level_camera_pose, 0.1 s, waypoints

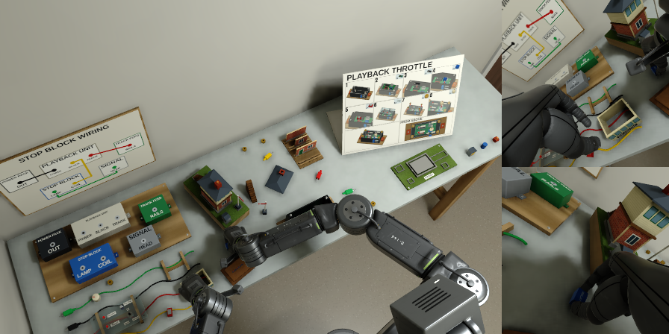R -44 1387 491, -13 99 -5, -37 0 93, 6, tips 13 27 104, 13 54 105, 6 38 52, -8 35 48, -18 35 43. L -116 1256 312, 1 100 -3, 63 -3 -78, 8, tips 13 -25 105, 13 -54 106, 6 -37 63, -9 -34 55, -18 -32 50. Base. Camera 2256, 2 87 49, 100 -2 0
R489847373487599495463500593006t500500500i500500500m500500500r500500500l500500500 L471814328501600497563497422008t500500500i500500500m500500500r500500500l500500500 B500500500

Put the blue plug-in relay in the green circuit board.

R494837375487599495462499593000t501511496i502489496r499501499l500500501 L471814328501600497564497423008
